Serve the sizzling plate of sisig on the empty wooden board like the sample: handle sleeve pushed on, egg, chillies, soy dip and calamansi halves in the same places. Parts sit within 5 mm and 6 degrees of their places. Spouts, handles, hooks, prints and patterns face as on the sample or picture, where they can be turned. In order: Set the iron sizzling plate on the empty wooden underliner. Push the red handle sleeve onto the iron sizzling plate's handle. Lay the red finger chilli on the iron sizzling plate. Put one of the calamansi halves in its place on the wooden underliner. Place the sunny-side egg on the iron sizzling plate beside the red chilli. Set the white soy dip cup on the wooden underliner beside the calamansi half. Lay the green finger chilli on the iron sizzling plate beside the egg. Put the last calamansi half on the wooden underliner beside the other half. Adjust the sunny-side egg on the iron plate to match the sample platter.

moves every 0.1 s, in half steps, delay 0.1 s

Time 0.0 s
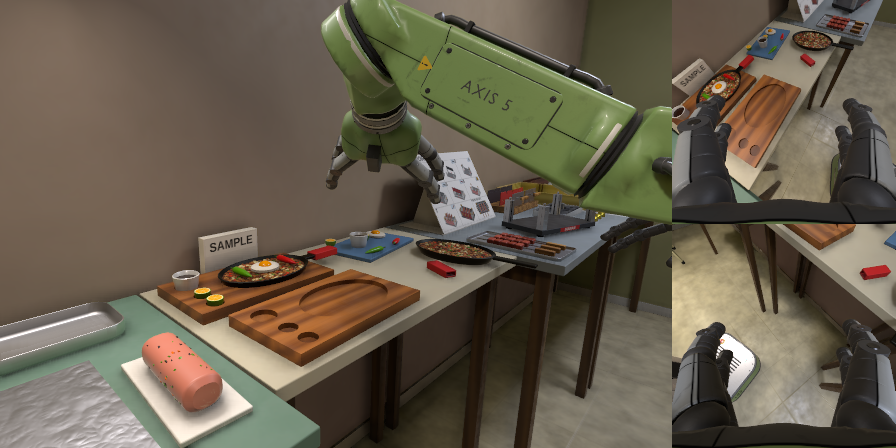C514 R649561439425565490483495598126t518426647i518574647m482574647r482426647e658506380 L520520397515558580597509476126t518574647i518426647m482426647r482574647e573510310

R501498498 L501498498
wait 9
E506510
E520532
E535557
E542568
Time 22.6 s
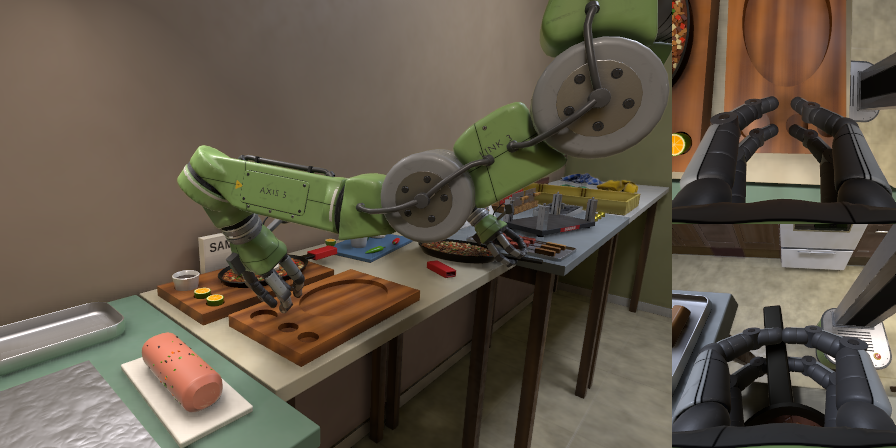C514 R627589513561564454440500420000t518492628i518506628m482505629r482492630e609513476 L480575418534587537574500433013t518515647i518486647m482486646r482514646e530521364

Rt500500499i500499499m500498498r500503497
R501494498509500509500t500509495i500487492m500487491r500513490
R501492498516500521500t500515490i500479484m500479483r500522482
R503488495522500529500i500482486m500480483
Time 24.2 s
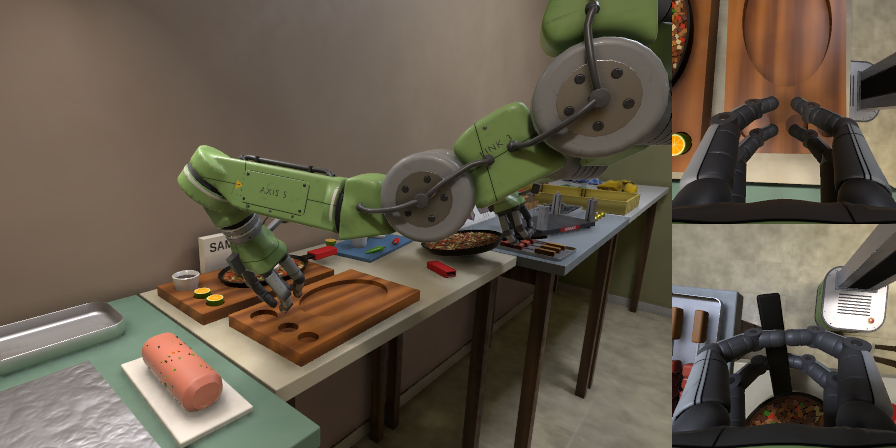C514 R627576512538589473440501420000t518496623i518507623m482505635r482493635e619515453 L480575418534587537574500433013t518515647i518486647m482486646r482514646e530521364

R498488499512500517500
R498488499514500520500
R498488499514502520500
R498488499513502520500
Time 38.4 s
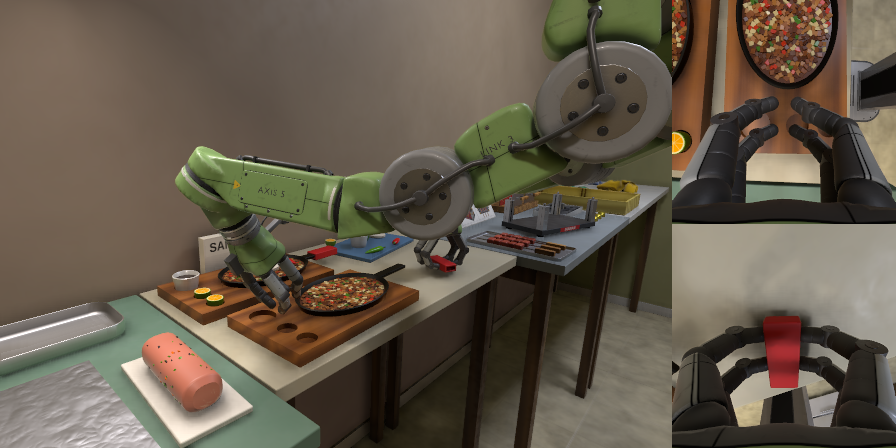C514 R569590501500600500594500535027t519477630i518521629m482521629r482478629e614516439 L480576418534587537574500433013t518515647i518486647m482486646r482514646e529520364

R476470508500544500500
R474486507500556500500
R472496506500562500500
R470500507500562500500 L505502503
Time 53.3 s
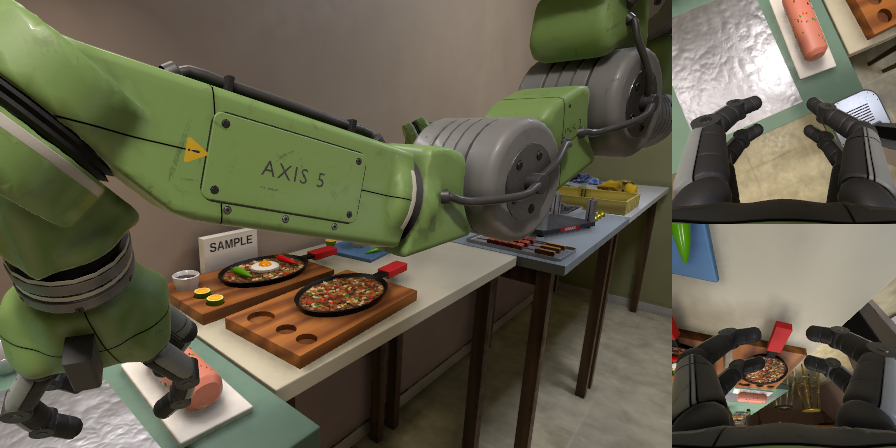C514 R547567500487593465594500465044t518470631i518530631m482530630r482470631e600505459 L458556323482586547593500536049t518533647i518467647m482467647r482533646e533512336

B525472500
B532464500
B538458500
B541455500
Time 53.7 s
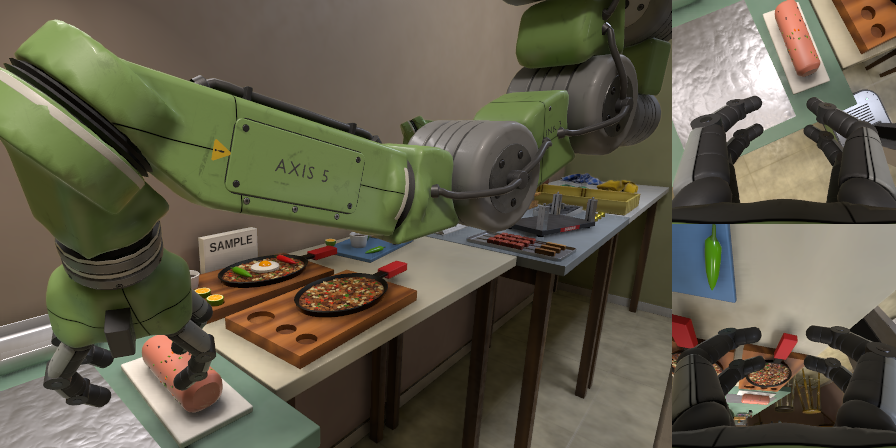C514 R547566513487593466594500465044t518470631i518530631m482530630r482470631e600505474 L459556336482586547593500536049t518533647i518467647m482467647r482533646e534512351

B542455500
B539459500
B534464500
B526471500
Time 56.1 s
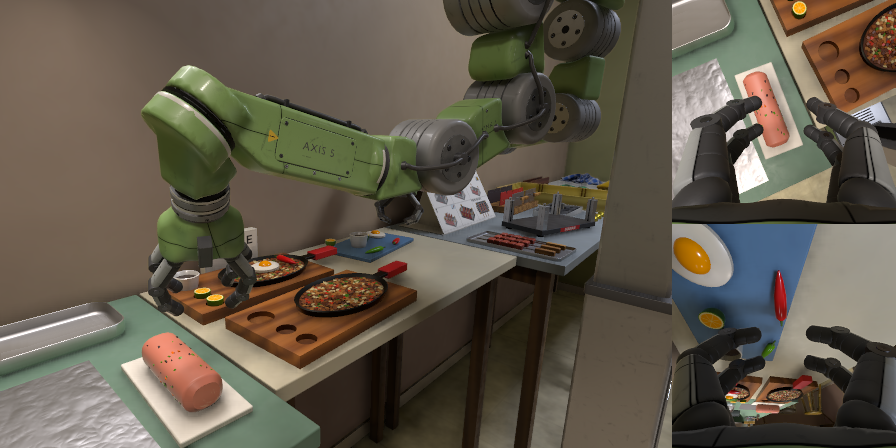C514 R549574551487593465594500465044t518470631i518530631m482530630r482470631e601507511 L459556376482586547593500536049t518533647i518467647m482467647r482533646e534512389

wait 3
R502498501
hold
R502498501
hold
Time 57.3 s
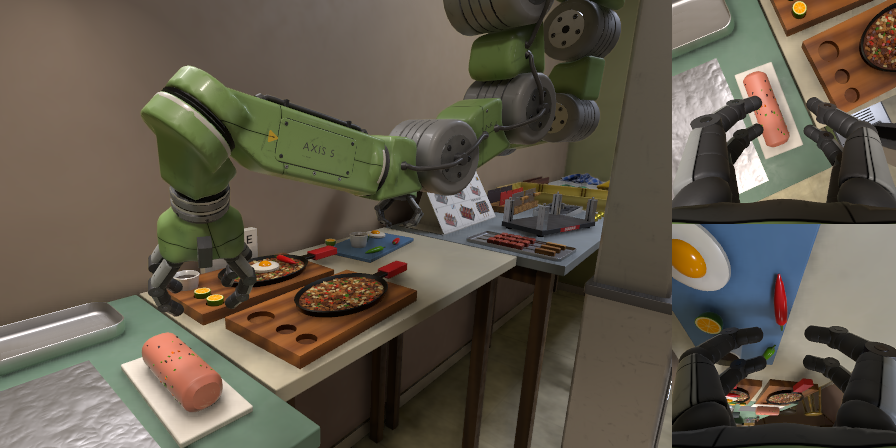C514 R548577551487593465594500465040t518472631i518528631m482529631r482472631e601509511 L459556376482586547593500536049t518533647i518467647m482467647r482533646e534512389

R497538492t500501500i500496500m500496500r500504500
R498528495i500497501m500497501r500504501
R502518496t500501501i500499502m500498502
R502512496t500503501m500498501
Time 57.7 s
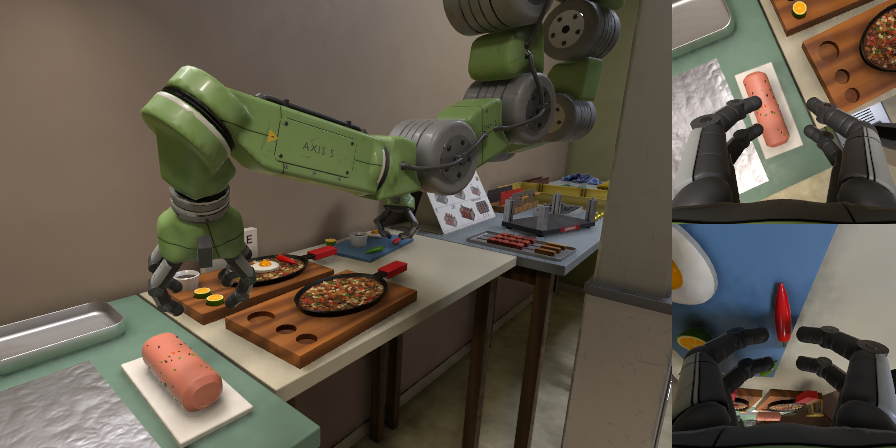C514 R547587550487593465593500464027t518478630i518520630m482521630r482480630e600512511 L459556376482586547593500536049t518533647i518467647m482467647r482533646e534512389

R501506498500500500500t500504498i500493497m500493497r500507497
R502502501t500510495i500483492m500484492r500516492
R503502499t500501500i500498500m500498500r500502500
Ri500506503m500506503r500493503
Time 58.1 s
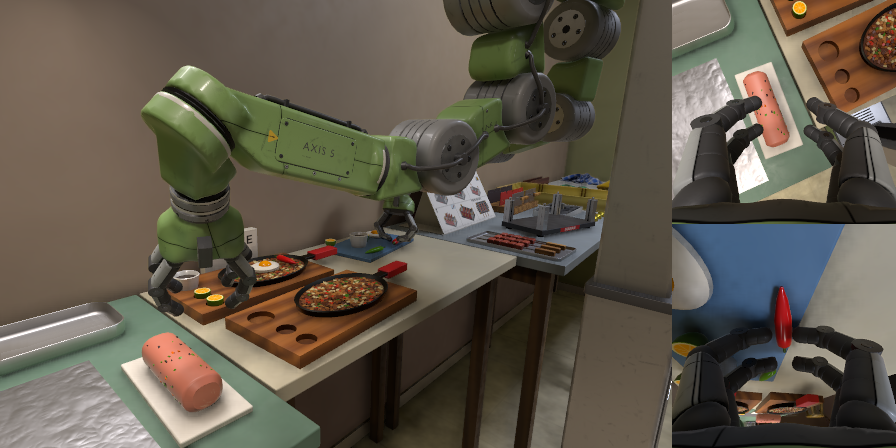C514 R547588550487593465593500464019t518481629i518516628m482516629r482485629e600513511 L459556376482586547593500536049t518533647i518467647m482467647r482533646e534512389

Rt500497503i500509505
Ri500506503m500505502
Rt500504501i500498501m500498501r500502501
Rt500508500i500495500m500496501r500504501
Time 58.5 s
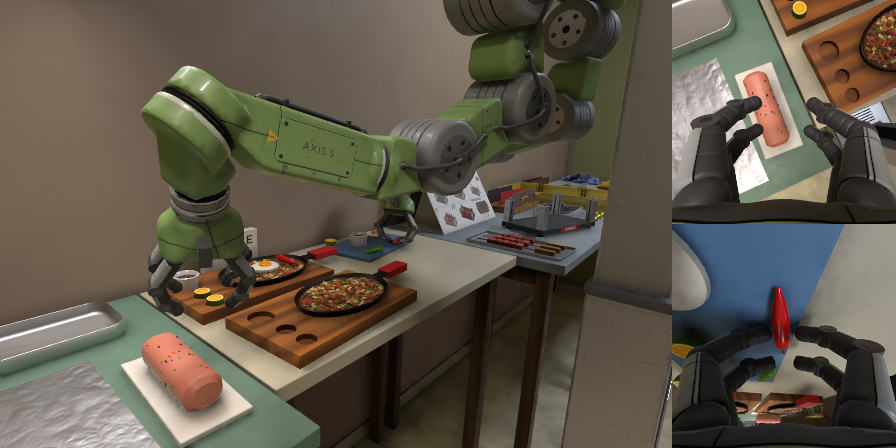C514 R547589550487593465593500464023t518481631i518519631m482518630r482482630e600513511 L459556376482586547593500536049t518533647i518467647m482467647r482533646e534512389

Ri500494499m500495500r500505500
Ri500494499m500495500r500505500
Rt500499498i500497498m500498499r500502499
Rt500501498i500494497m500497498r500503498
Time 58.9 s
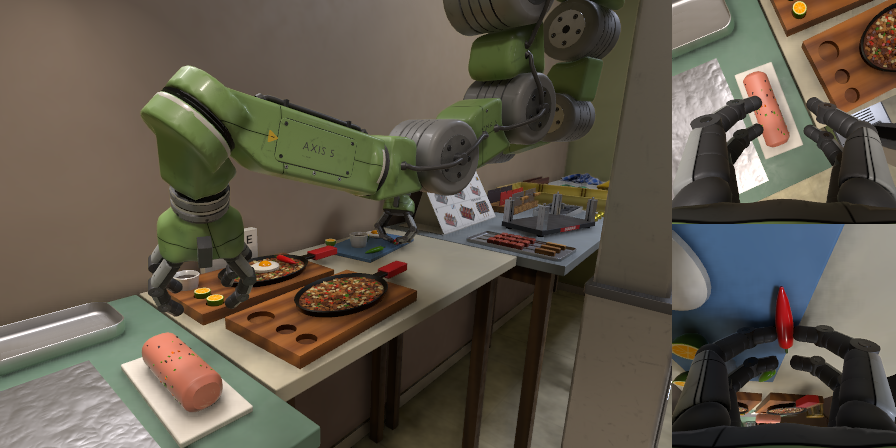C514 R547589550487593465593500464013t518487632i518516631m482513631r482486631e600513511 L459556376482586547593500536049t518533647i518467647m482467647r482533646e534512389

Rt500504496i500492495m500494496r500506496
Rt500505497
R502496501t500506497i500492497m500495498r500505498
R502484501t500506498
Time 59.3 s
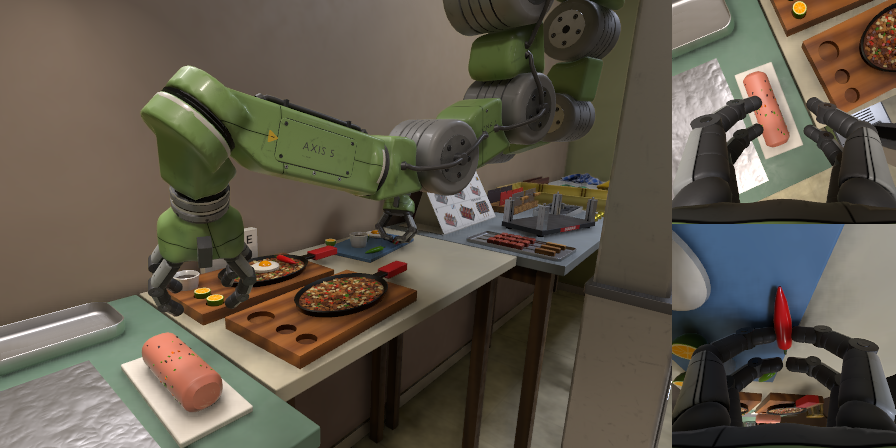C514 R547589550487593465593500464012t518486630i518514630m482508627r482492627e600513511 L459556376482586547593500536049t518533647i518467647m482467647r482533646e534512389

R502470496i500492497
R495456478500502500500i500491496
R485448457500508500500
R475456429500524500500
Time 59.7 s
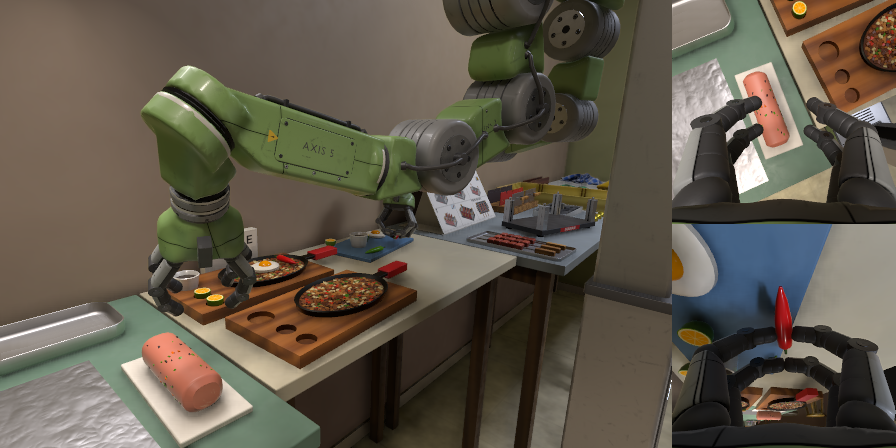C514 R547584549486593465593500464011t518487630i518514631m482507627r482493627e601512509 L459556376482586547593500536049t518533647i518467647m482467647r482533646e534512389

R466466410500540500500
R466478407497554501500
R469486413497562501500
R469492418497566501500
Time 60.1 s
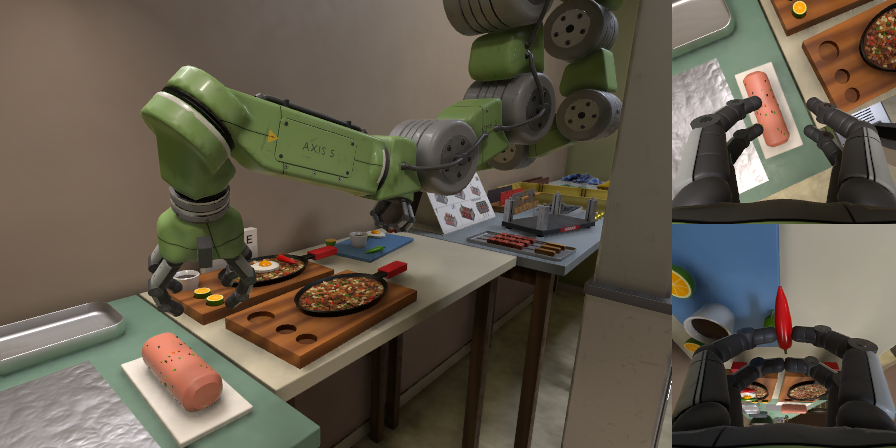C514 R540576533479593470583500445011t518487631i518514630m482507627r482493627e608516495 L459556376482586547593500536049t518533647i518467647m482467647r482533646e534512389

R471492419499566502500
R471494419499566502500
R469494418497566501500
R469494418497566501500
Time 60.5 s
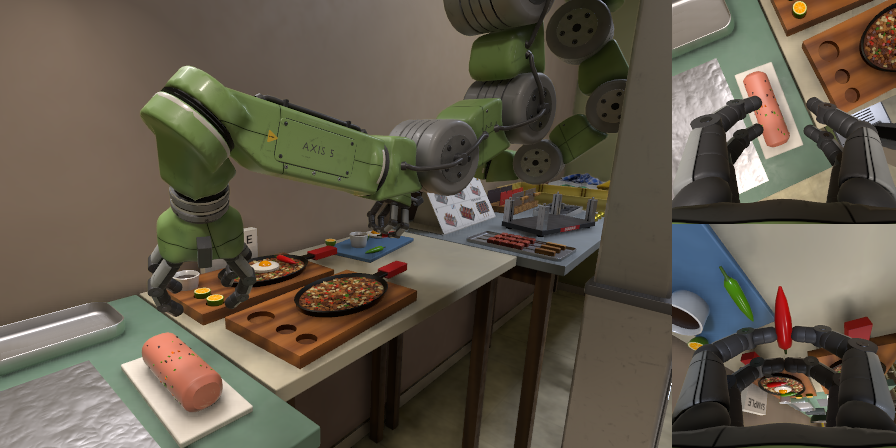C514 R532574514466593485543501410011t518487631i518514630m482507627r482493627e618521481 L459556376482586547593500536049t518533647i518467647m482467647r482533646e534512389

R469496418499566502500
R469494418499566502500
R469496418497566501500
R467496417497566501500
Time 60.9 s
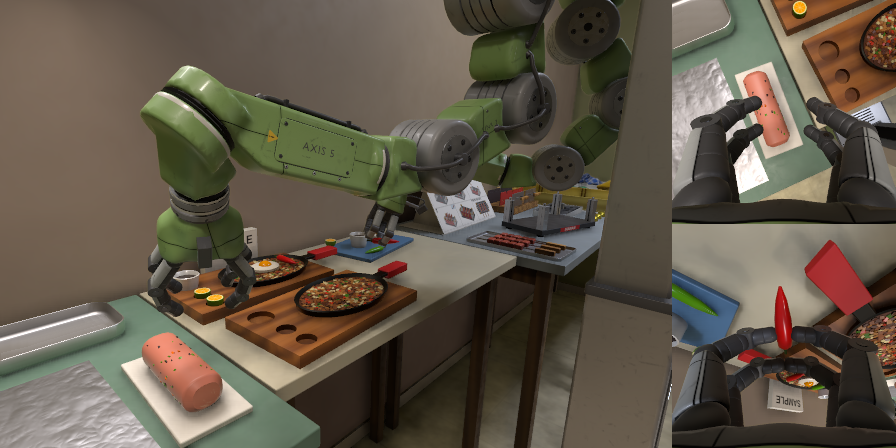C514 R525573496463593503495501400011t518487631i518514630m482507627r482493627e623524477 L459556376482586547593500536049t518533647i518467647m482467647r482533646e534512389

R467498417497566501500
R464500411499562502500
R463506408499554502500
R467512417497536501500
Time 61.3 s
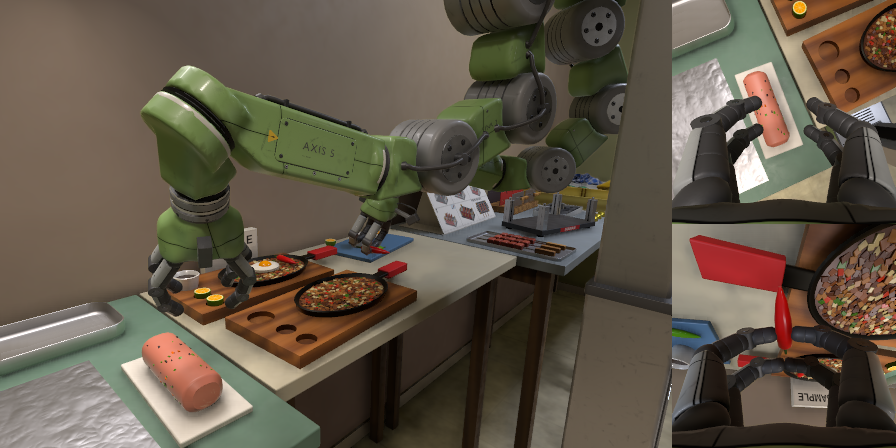C514 R517573478468593520450501413011t518487631i518514630m482507627r482493627e614524474 L459556376482586547593500536049t518533647i518467647m482467647r482533646e534512389

R476518437497518501500
R487518463
R497514483498502499500
R502510496
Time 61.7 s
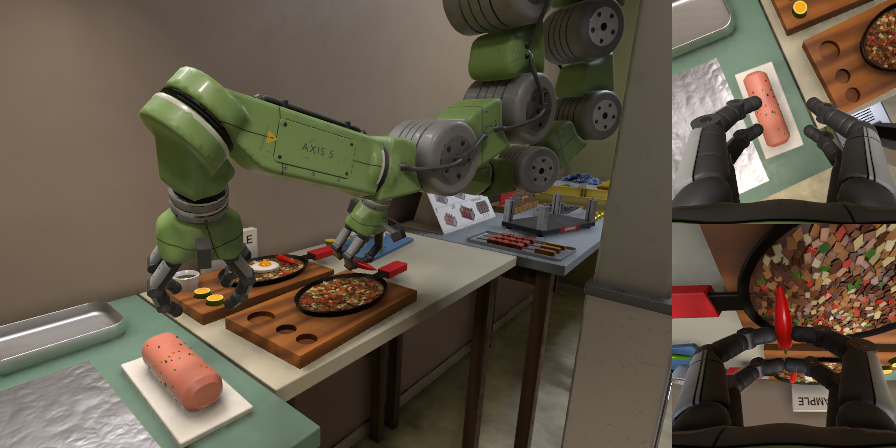C514 R511576464471593525435500424011t518487631i518514630m482507627r482493627e604524470 L459556376482586547593500536049t518533647i518467647m482467647r482533646e534512389

hold
hold
hold
R504510497
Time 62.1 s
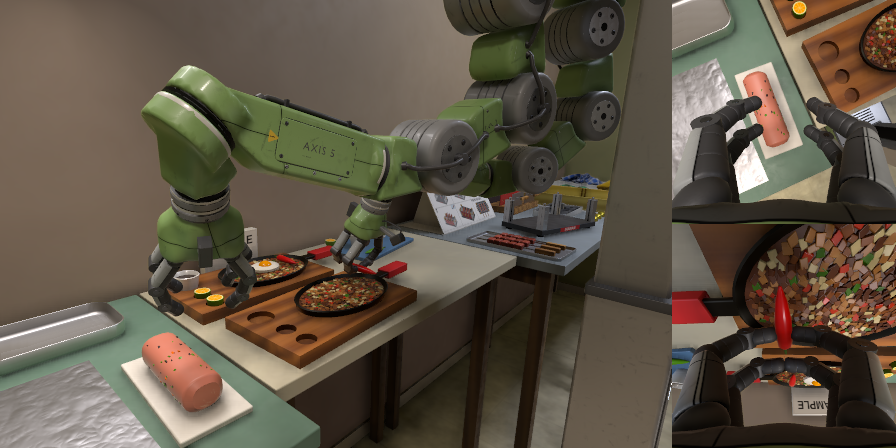C514 R511577464472593524435500424011t518487631i518514630m482507627r482493627e603524469 L459556376482586547593500536049t518533647i518467647m482467647r482533646e534512389

R506522496499502502500
R505522498
R504516502
R502512501
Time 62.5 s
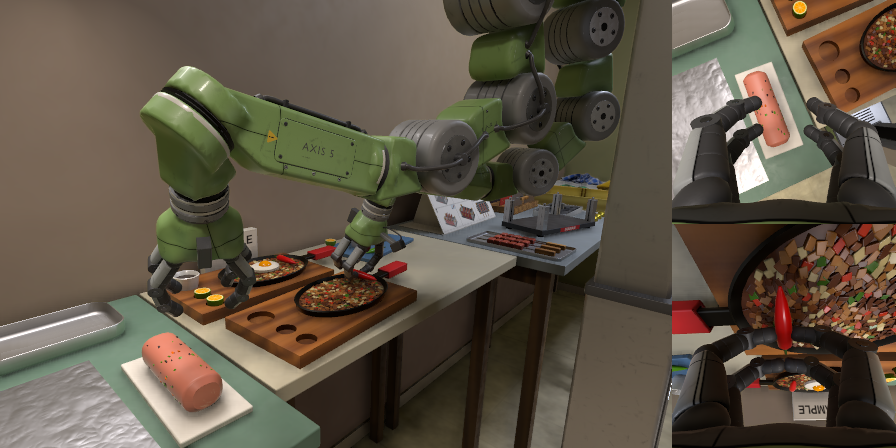C514 R511581463472593524434500425011t518487631i518514630m482507627r482493627e604525469 L459556376482586547593500536049t518533647i518467647m482467647r482533646e534512389

R503510499
R503506499
hold
hold
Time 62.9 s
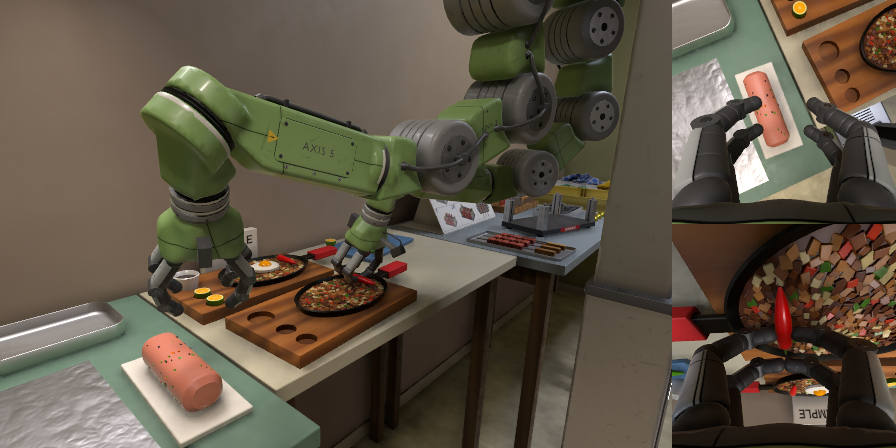C514 R512584463472593524434500425011t518487631i518514630m482507627r482493627e604526469 L459556376482586547593500536049t518533647i518467647m482467647r482533646e534512389

hold
Rt500503499i500495498m500499500r500501500
Rt500501500i500499500m500499500r500501500
Rt500499500i500501500m500501500r500499500
Rt500498500i500501500m500502500r500498500
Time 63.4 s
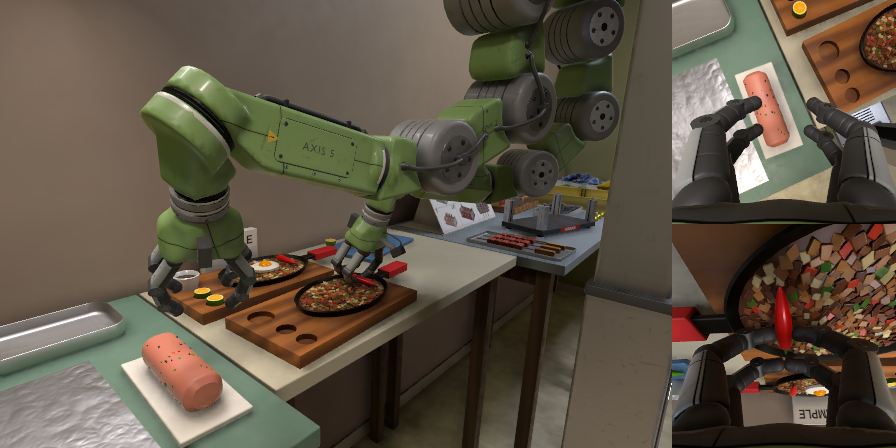C514 R512584463472593524434500425013t518486631i518515631m482507628r482493628e604526469 L459556376482586547593500536049t518533647i518467647m482467647r482533646e534512389

Rt500498499i500502499m500503500r500497500
R502494501t500497499i500502499m500503500r500497500
R502480501t500492499i500508499m500511501r500489501
R504462504t500488501i500512500m500516502r500484502
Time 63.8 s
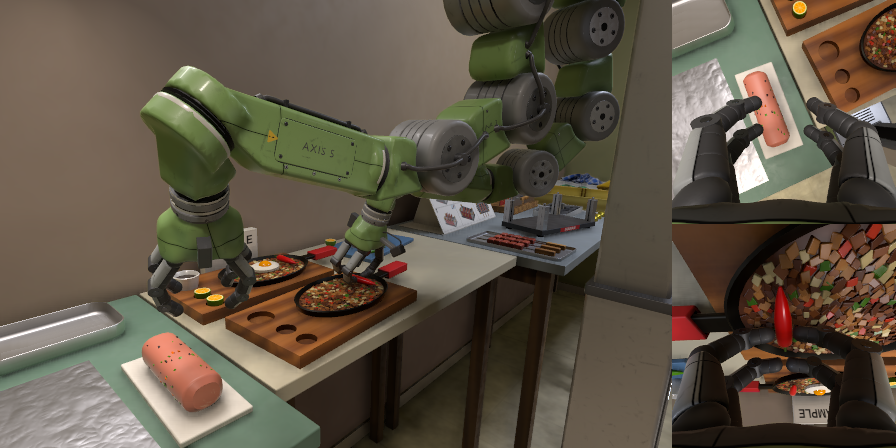C514 R511583463472593524434500425019t518483630i518518630m482510628r482490628e604525469 L459556376482586547593500536049t518533647i518467647m482467647r482533646e534512389

R506450528502502501500i500509500m500514502r500486502
R510446556502504501500t500496501i500504500m500509502r500491502
R513458582502512501500
R516474599502520501500t500501499
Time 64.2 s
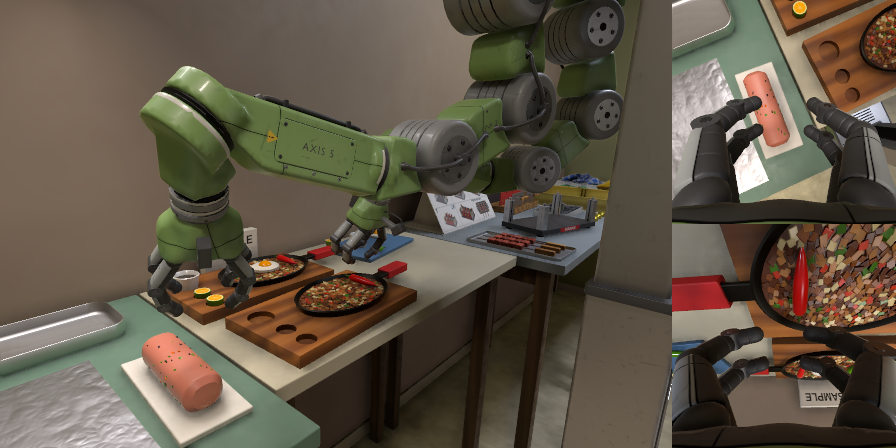C514 R512574469471593525433499425039t518472632i518527630m482525630r482475630e605524471 L459556376482586547593500536049t518533647i518467647m482467647r482533646e534512389

R518486609504530502500
R516494608505536503500
R517498606507538504500
R516498608507538504500
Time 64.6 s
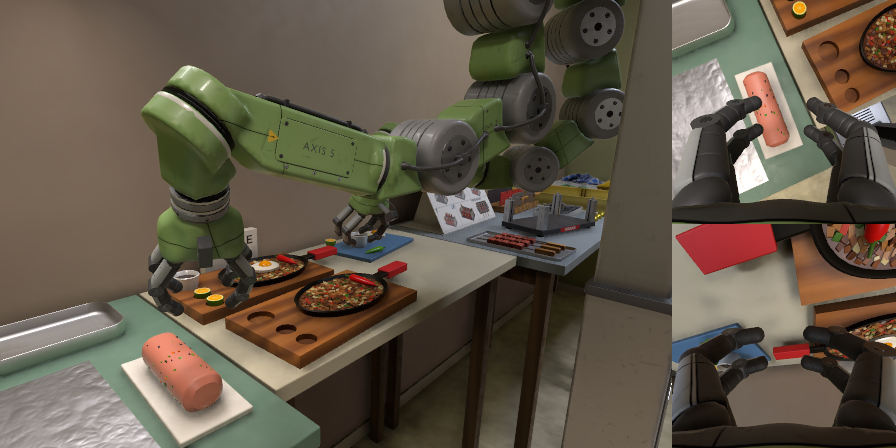C514 R516570495477591533418500443038t518473631i518527630m482526631r482474631e607524475 L459556376482586547593500536049t518533647i518467647m482467647r482533646e534512389

R516500608507538504500
R516500608507538504500
R516500608506536501500e476492522
R516500608506536501500e472490524
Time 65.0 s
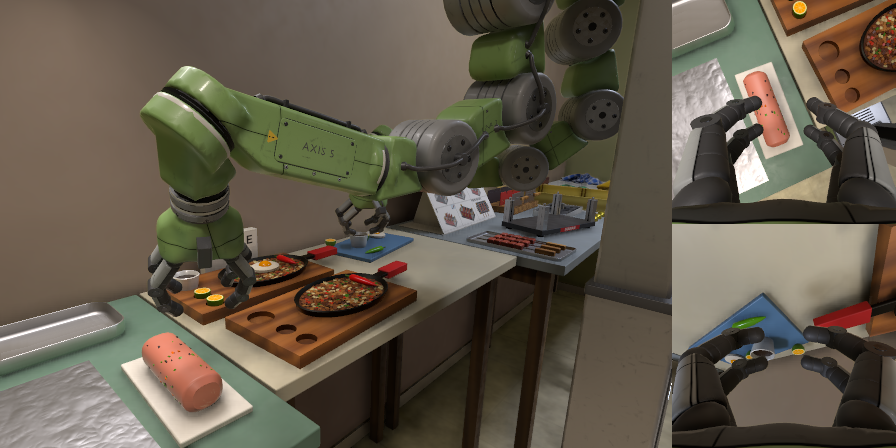C514 R519570518485590542405499468038t518473631i518527630m482526631r482474631e604524479 L459556376482586547593500536049t518533647i518467647m482467647r482533646e534512389

R516500608508538502500e468490529
R517502606506536501500
R515500605506530501500
R516502604506526501500
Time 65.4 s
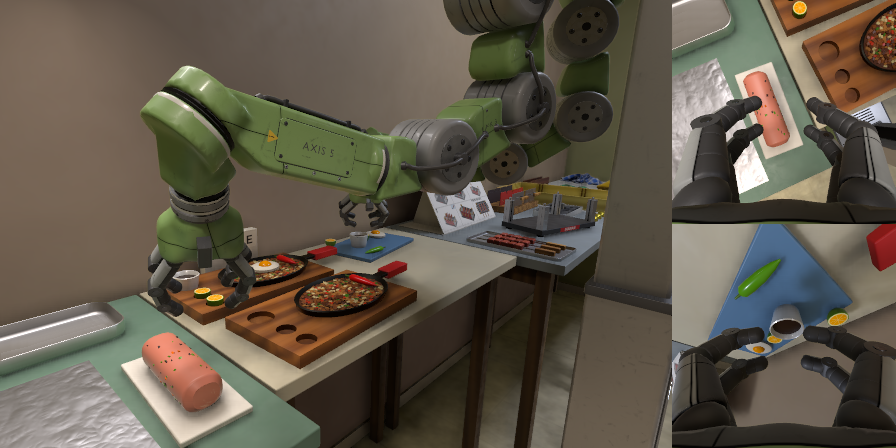C514 R522570539496588547400500491038t518473631i518527630m482526631r482474631e598522485 L459556376482586547593500536049t518533647i518467647m482467647r482533646e534512389

R514504589504516502500
R512504571502506501500
R509504545502502501500
R505504522
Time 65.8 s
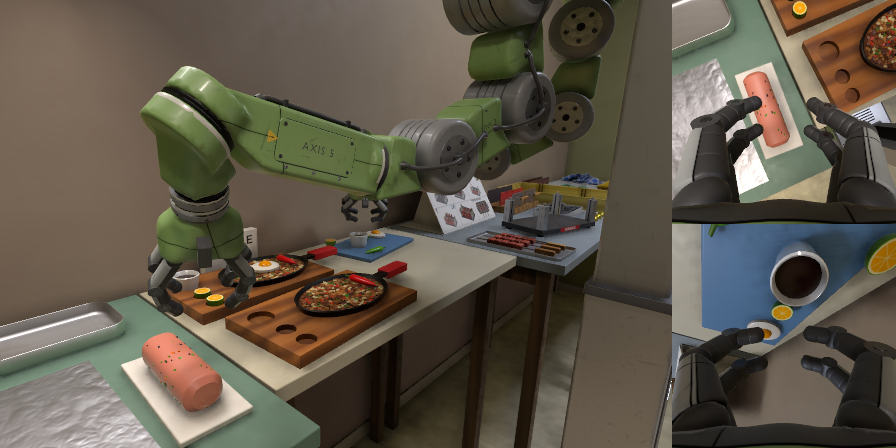C514 R524571560502587550400500504038t518473631i518527630m482526631r482474631e592520493 L459556376482586547593500536049t518533647i518467647m482467647r482533646e534512389

R503502508
R503500504
hold
hold
R503516504
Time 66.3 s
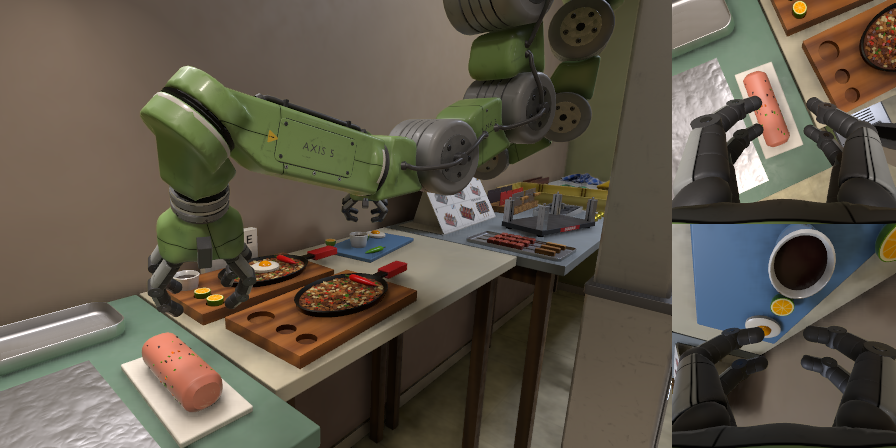C514 R525572562502587550400499504038t518473631i518527630m482526631r482474631e592520494 L459556376482586547593500536049t518533647i518467647m482467647r482533646e534512389

R505532509
R505544512498500499500
R503546513
R502538510
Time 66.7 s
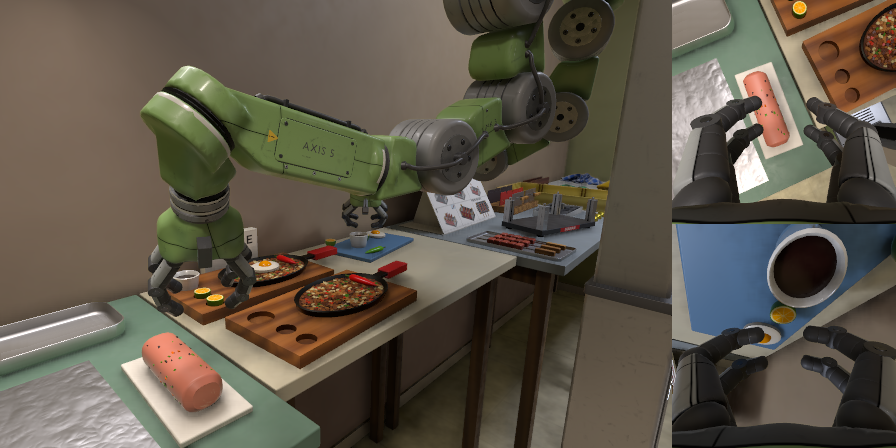C514 R525577563502587550400500504038t518473631i518527630m482526631r482474631e591521495 L459556376482586547593500536049t518533647i518467647m482467647r482533646e534512389

R504526506
R504516504
R503510504502500501500
R502506501
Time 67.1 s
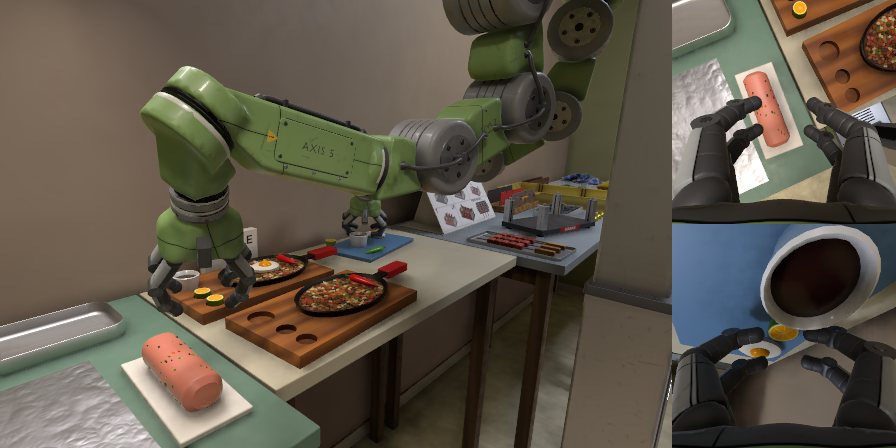C514 R525585565502587549400500505038t518473631i518527630m482526631r482474631e590522496 L459556376482586547593500536049t518533647i518467647m482467647r482533646e534512389

R503504499
hold
hold
hold
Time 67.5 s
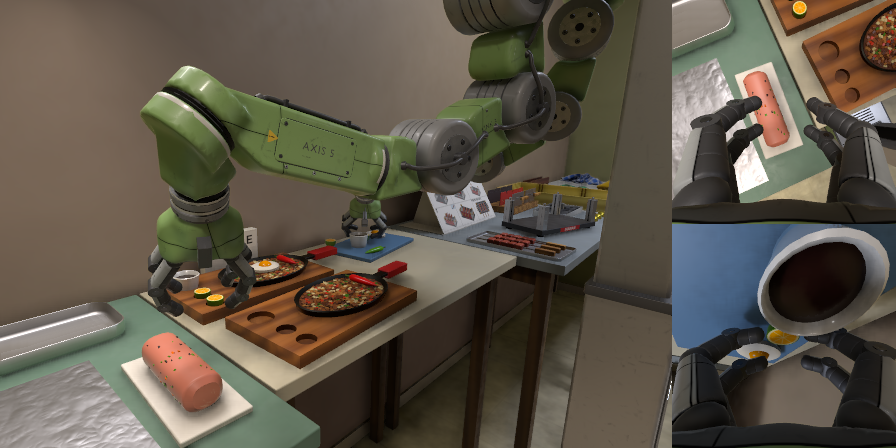C514 R525586565502587550400500505038t518473631i518527630m482526631r482474631e590522496 L459556376482586547593500536049t518533647i518467647m482467647r482533646e534512389

Rt500505500i500495500m500495500r500505500
hold
Rt500504500i500495500m500495500r500505500
Rt500502500i500495500m500496500r500504500
Rt500499499i500498499m500498499r500502499
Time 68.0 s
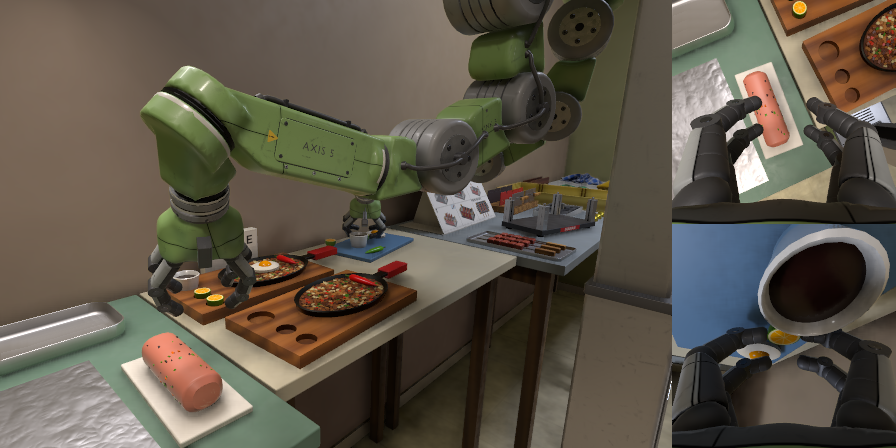C514 R525586565502587550400500505029t518478631i518523631m482521631r482478631e590522496 L459556376482586547593500536049t518533647i518467647m482467647r482533646e534512389

Rt500501499i500495498m500496498r500504498
Rt500503498i500494497m500495497r500505497
hold
R502492501t500506498i500493498m500494499r500506499
R502480501t500506498i500492498m500495499
